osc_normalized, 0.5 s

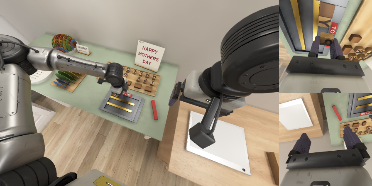R 360 -79 318, 0 0 -100, 0 100 0, 94. L 436 223 68, 1 0 -100, 100 2 1, 31. Camera 220 23 567, 44 17 -88, 36 -93 0

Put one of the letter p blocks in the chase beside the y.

[0.000, 0.000, 0.000, 0.000, 0.000, 0.000, -1.00, -0.042, 0.006, -0.091, 0.000, 0.000, 0.000, 0.46]
